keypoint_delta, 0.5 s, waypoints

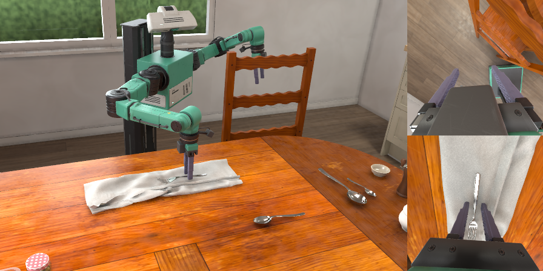R -26 785 1257, 0 100 0, 36 0 -93, 28. L 310 635 1946, 17 99 -3, -41 5 -91, 80. Camera 1552, 2 45 90, 100 -4 0

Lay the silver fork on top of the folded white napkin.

R500461500500501500500501500 L500500500
